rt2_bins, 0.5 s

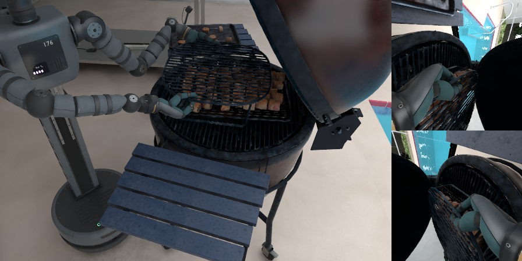R 421 368 133, -11 98 16, 58 20 -79, 0, tips 22 44 122, 21 54 126, 7 49 123, -12 47 122, -28 49 110. L 203 678 138, 98 12 14, -3 -63 77, 0, tips 20 -48 121, 17 -56 125, 4 -49 124, -13 -48 122, -27 -50 109. Camera 1102 -167 789, -56 46 -69, 63 78 0

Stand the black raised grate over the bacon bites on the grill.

0 129 128 104 130 127 129 255 128 128 128 128 128 128 128 128 128 128 128 128 128 128 128 129 128 104 129 127 128 255 127 129 128 128 128 128 128 128 128 128 128 128 128 128 128
